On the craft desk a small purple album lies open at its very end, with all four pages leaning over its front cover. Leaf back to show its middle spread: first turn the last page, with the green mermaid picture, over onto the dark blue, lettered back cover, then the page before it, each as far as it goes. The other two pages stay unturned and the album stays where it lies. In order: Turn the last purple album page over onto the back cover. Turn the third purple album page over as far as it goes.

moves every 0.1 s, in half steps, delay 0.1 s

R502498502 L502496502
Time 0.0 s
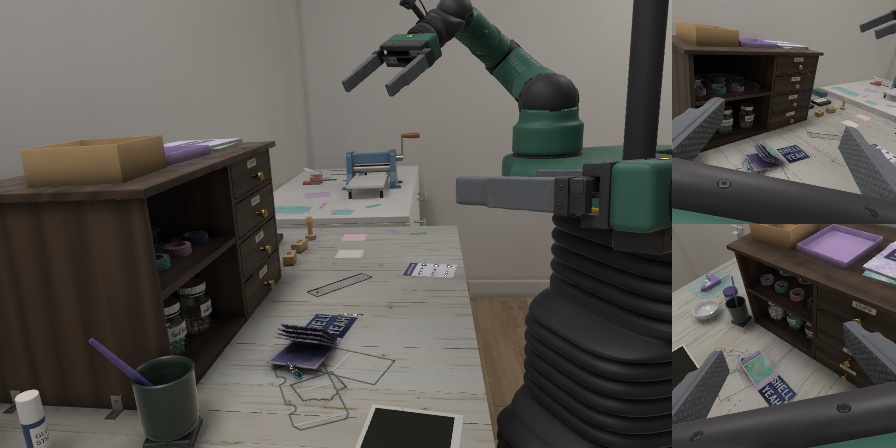C514 R514499497429550450438490578110e607486591 L539523372440508580580510559110e618465361

R496500492500504498500
R487502479500510494492
R476512463501518488500
R467526447503526484487
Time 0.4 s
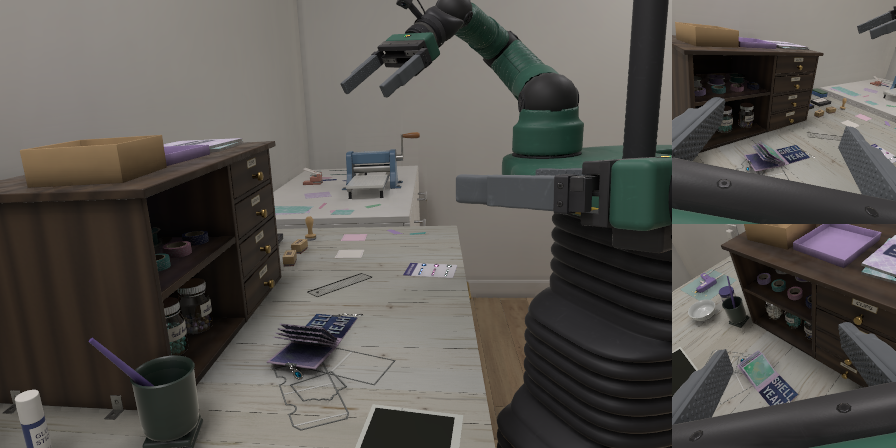C514 R512500494428552454442492581102e605481589 L539523372440508580580510559110e618465361

R461542440503530482500
R461556436501530480489 L502498498
R463566438501528480500
R465570442501526482489
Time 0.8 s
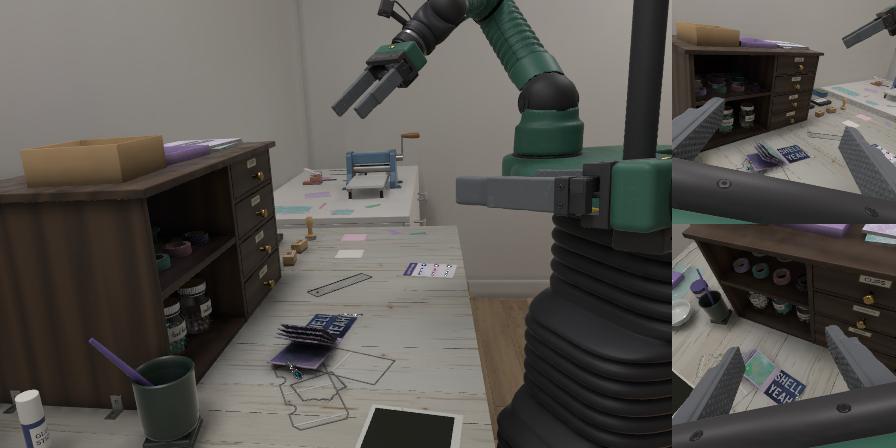C514 R504510481429564470459498591078e593456571 L539523372440508579580510559110e618465361

R469574445501526484500e445430360
R472574451501524486500e449450360
R472572453501524488490e436480381
R472572453499524486500e412514414
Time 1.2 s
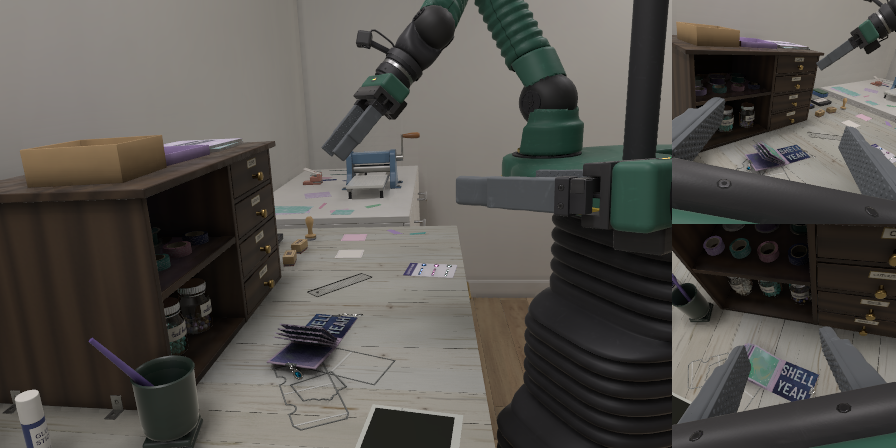C514 R496526469433572483476500597060e580442543 L539523372440508579580510560110e618465361

R472576455499522484490e395542435
R474584457501522484500e391560441
R474588459501524484489e395572439
R476590457501524484500
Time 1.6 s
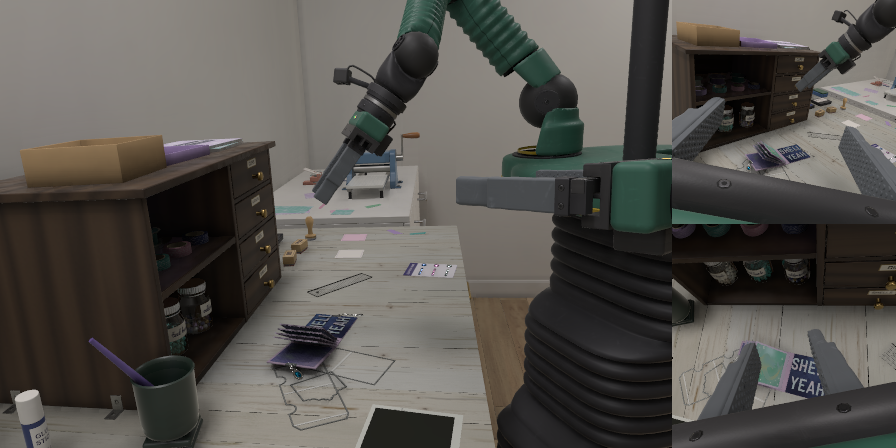C514 R490543459439579494493502600040e560448528 L539523372440508579580510559110e618465362

R478590457501524484494
R480590457503524484500
R480590459503526482500
R480590461501528482500
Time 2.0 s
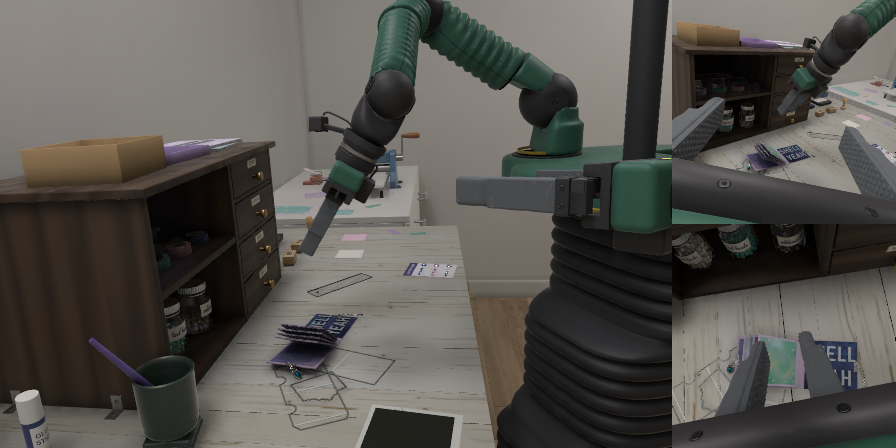C514 R485562449449586506511500599030e543465514 L539523372440508579580510559110e618465362

R484582467501528482500
R489566475501524484500
R493548482501518488500
R498530490500512492500
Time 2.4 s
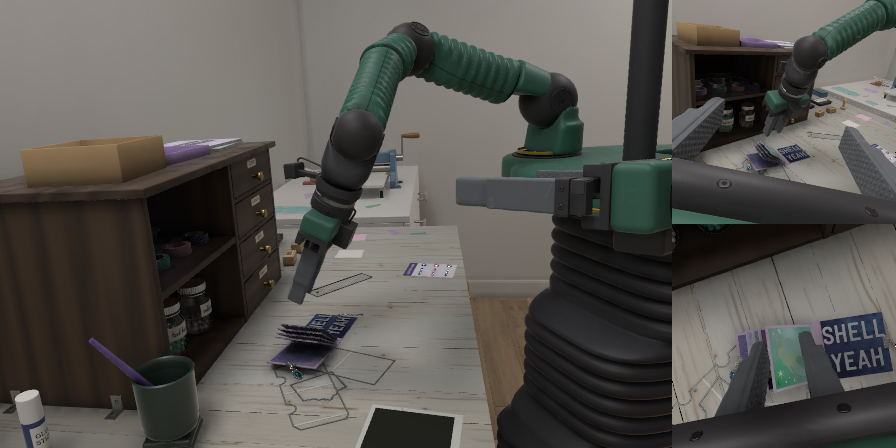C514 R481578442463592516530496595030e535482499 L539523372440508580580510559110e618465362

R500516496500508496500
hold
R502500502
hold
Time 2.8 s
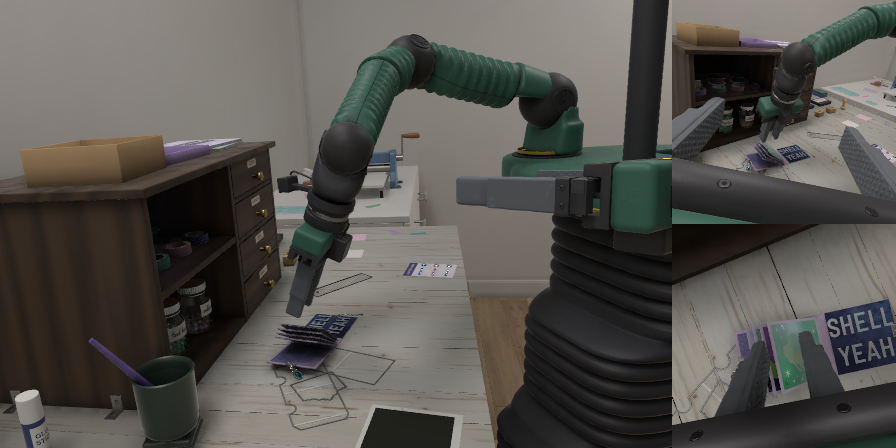C514 R480581441466593518534495594030e535488495 L539523372440508580580510559110e618465362

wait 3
R502496504
hold
R502494504
hold
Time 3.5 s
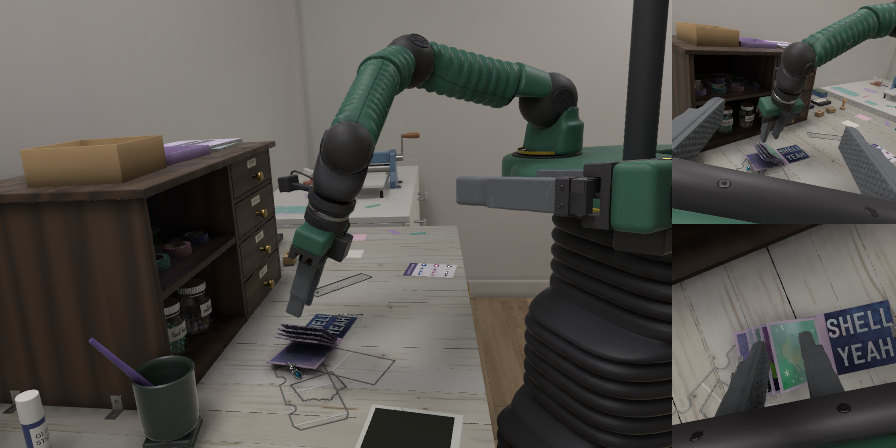C514 R480581441466592518534495594030e535488495 L539523372440508580580510559110e618465362

hold
hold
R500514500498500498500
R500528498
R500528498
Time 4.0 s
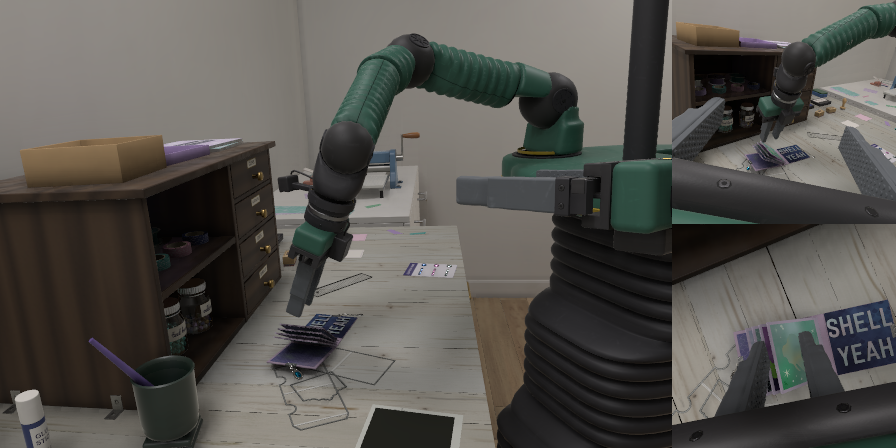C514 R480582441467593517534495594030e534488495 L539523372440508580580510559110e618465362

R500516500
R502508504
R504502506
R504498508
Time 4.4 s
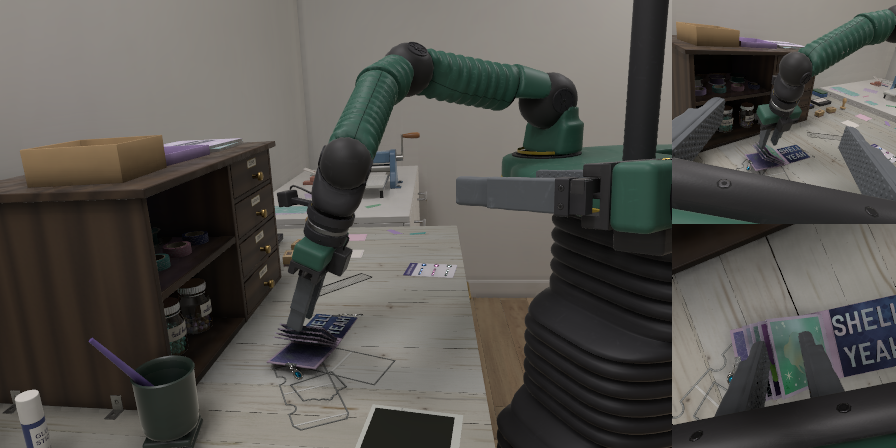C514 R480587441467593517534495594030e534491494 L539523372440508580580510559110e618465362

R502494510
R502492510502500500500
R505488512
R507484516506500498500
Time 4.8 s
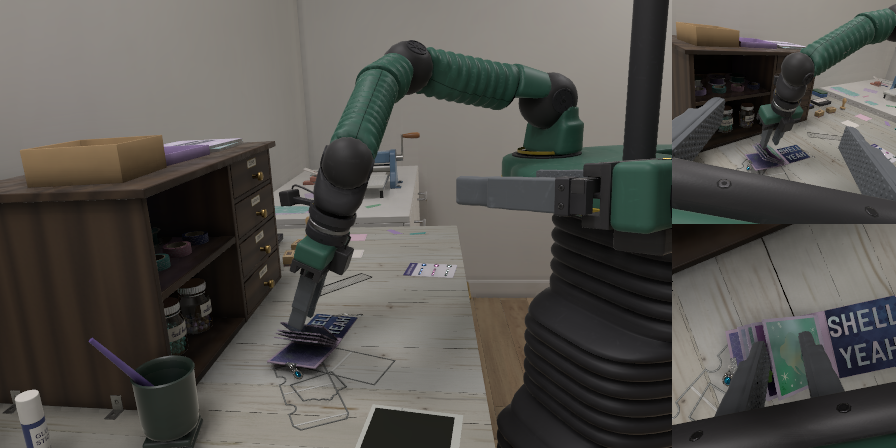C514 R481586442467593517534495594030e534490495 L539523372440508580580510559110e618465362

R509480520508500496500
R509478524510500496500
R509476530510500496500
R512478535510500498500
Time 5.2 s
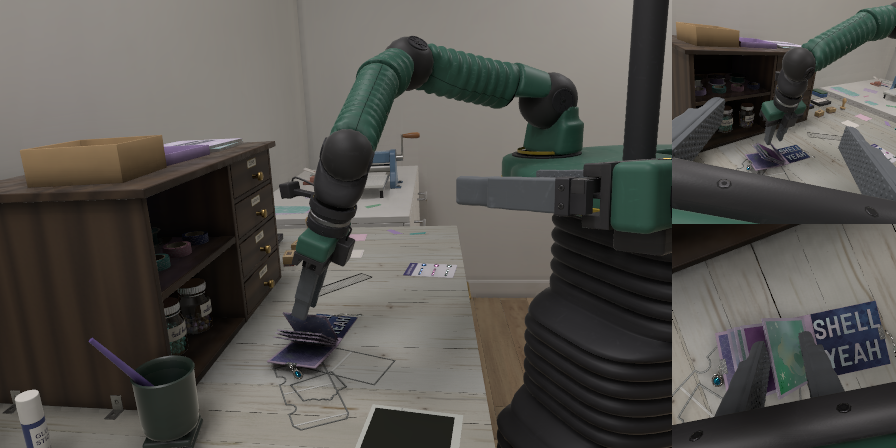C514 R482583446469593522534489594030e534488496 L539523372440508580580510559110e618465362

R516480539510500498500
R518486547
R521496557
R523506559e496486546
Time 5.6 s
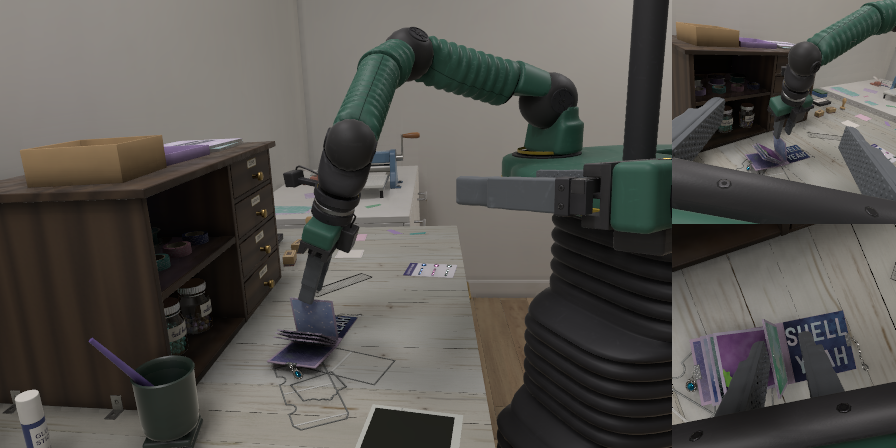C514 R485580453470592527533483593030e535484500 L539523372440507580580510559110e618465362

R523514555e496492542
R518522551
R516530547
R516538539
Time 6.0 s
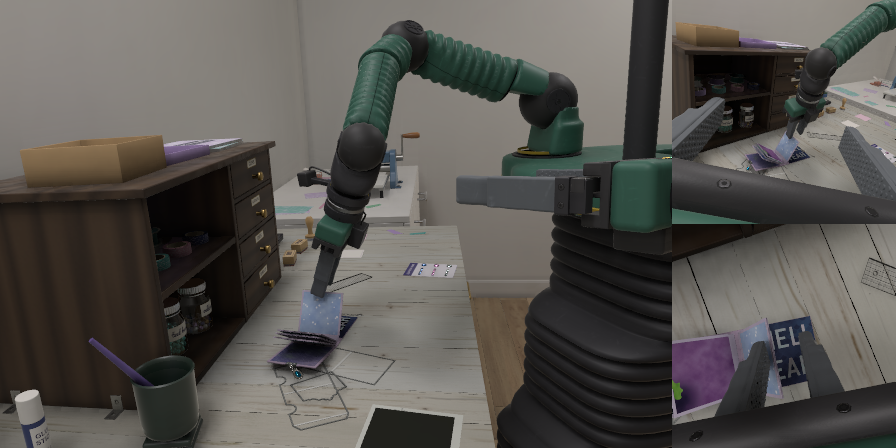C514 R489583465470591527533483593030e534480509 L539523372440508580580510559110e618465361

R514540533
R511536523
R507528516
R504518510
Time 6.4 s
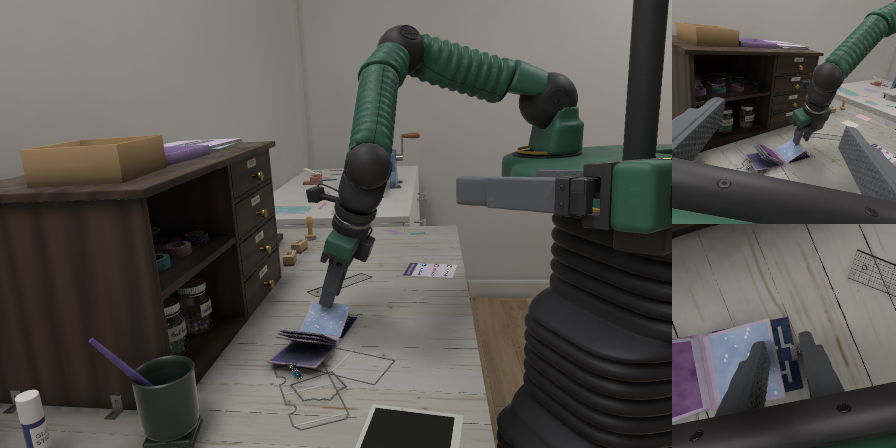C514 R492591472471592528533483593030e533482512 L539523372440508580580510559110e618465361

R502510506
hold
R500496500
R498480496
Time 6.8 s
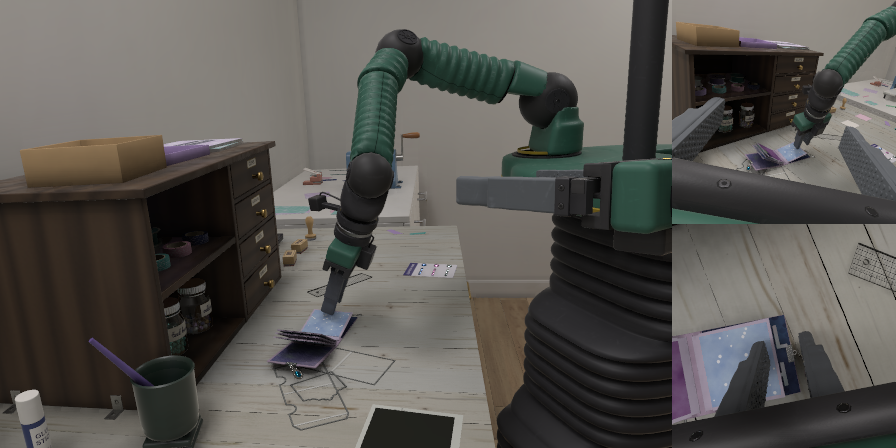C514 R492594473471592528533483593030e533484512 L539523372440508580580510559110e618465361

R495462488
R488446467496500500500
R479442443492502502500
R472452421490500504500
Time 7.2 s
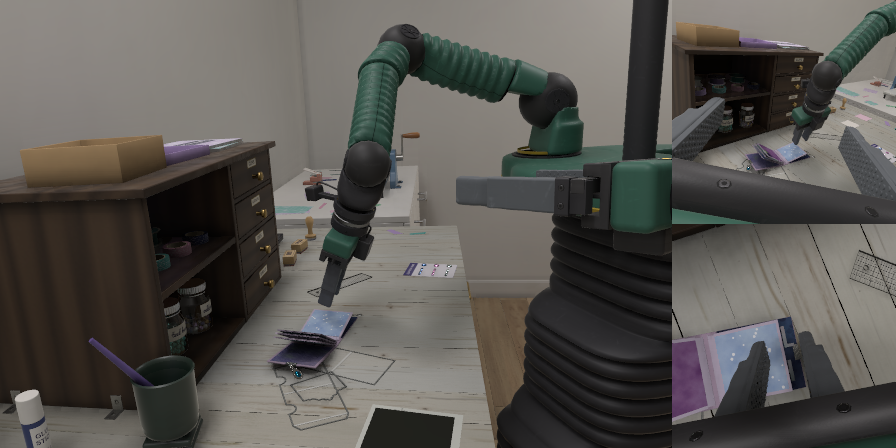C514 R490588469471592527533484593030e534481512 L539523372440508580580510559110e618465361

R468468407490500504500
R467488405492500502500
R468502409492500502500
R475510429492500504500
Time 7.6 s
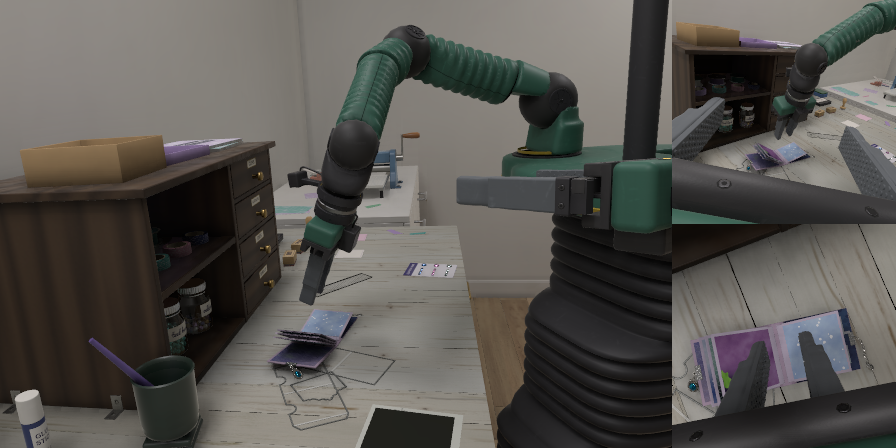C514 R484581451469593521534490593030e534485501 L539523372440508580580510559110e618465361

R482512451492500504500
R489506475
hold
hold
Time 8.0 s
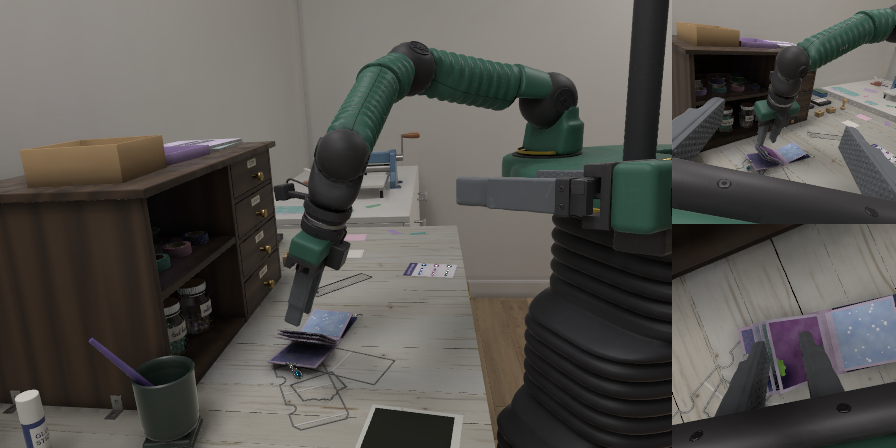C514 R480584439468593517535494594030e534492493 L539523372440508580580510559110e618465362

R502498504
hold
R500502502500500502500
R500510502500498502500
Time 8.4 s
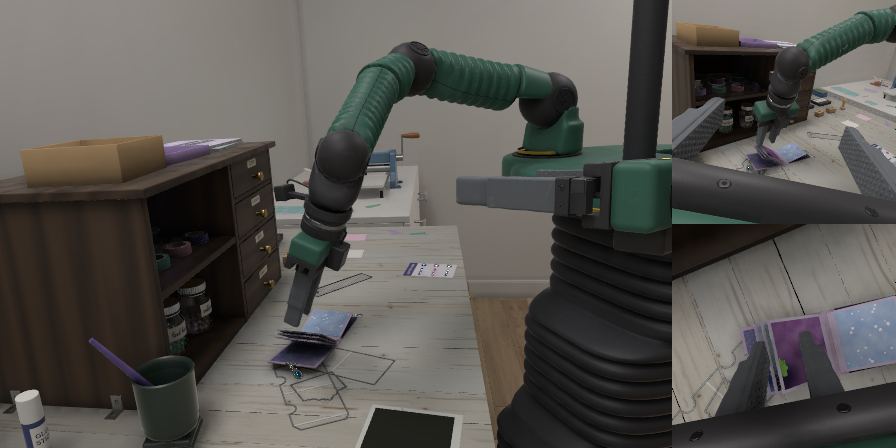C514 R480584439468593517534495594030e534491493 L539523372440508580580510559110e618465362

R500518502500498502500
R500518502
R502512502
R502506504
